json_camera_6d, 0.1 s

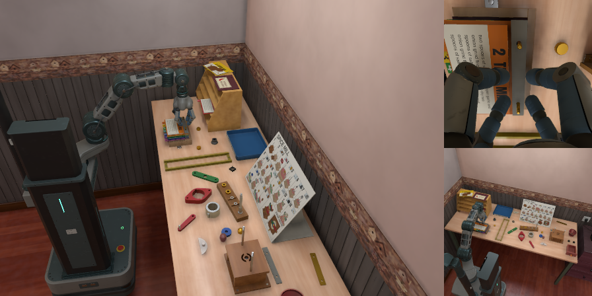R -207 -148 1968, -1 80 61, 85 32 -41, 38, tips 0 -29 158, 28 0 158, 0 28 157, -29 0 158. Base. Camera 1184, 1 -79 -61
{"arm": {"position": [-0.207, -0.148, 1.968], "rotation": [0.523, -0.513, 0.681, 0.853, 0.323, -0.411], "gripper": 0.038, "thumb": [0.000, -0.029, 0.158], "index": [0.028, 0.000, 0.158], "middle": [0.000, 0.028, 0.157], "ring": [-0.029, 0.000, 0.158]}, "base": [0.000, 0.000, 0.000]}

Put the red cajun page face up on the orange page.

{"arm": {"position": [-0.208, -0.167, 1.954], "rotation": [0.523, -0.512, 0.681, 0.852, 0.323, -0.411], "gripper": 0.038, "thumb": [0.000, -0.029, 0.158], "index": [0.029, 0.000, 0.158], "middle": [0.000, 0.029, 0.158], "ring": [-0.029, 0.000, 0.158]}, "base": [0.000, 0.000, 0.000]}
